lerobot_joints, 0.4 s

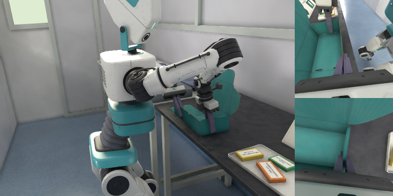R joints 116 27 -127 121 -95 57 89, 412 -112 26, 21 1 -98, 5 -100 0, 8. L joints 94 65 -117 130 -80 32 -37, 340 84 37, 5 -69 -72, -100 -5 -3, 3. Torso joints 299. Base. Camera -151 -1085 575, 24 92 -32, 96 -27 -5
{"right_j1.pos": 115.9, "right_j2.pos": 26.6, "right_j3.pos": -127.3, "right_j4.pos": 120.9, "right_j5.pos": -95.3, "right_j6.pos": 56.8, "right_j7.pos": 89.0, "right_grip.pos": 7, "left_j1.pos": 93.8, "left_j2.pos": 64.7, "left_j3.pos": -116.5, "left_j4.pos": 130.0, "left_j5.pos": -79.5, "left_j6.pos": 31.5, "left_j7.pos": -37.4, "left_grip.pos": 2, "t1.pos": 299.2, "forward.pos": 0.0, "left.pos": 0.0, "turn_left.pos": 0.0}

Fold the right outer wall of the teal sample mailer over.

{"right_j1.pos": 113.6, "right_j2.pos": 43.4, "right_j3.pos": -126.1, "right_j4.pos": 127.2, "right_j5.pos": -100.4, "right_j6.pos": 61.6, "right_j7.pos": 78.4, "right_grip.pos": 0, "left_j1.pos": 92.9, "left_j2.pos": 51.8, "left_j3.pos": -116.7, "left_j4.pos": 133.7, "left_j5.pos": -106.3, "left_j6.pos": 27.4, "left_j7.pos": -1.6, "left_grip.pos": 0, "t1.pos": 298.6, "forward.pos": 0.0, "left.pos": -0.1, "turn_left.pos": 0.0}
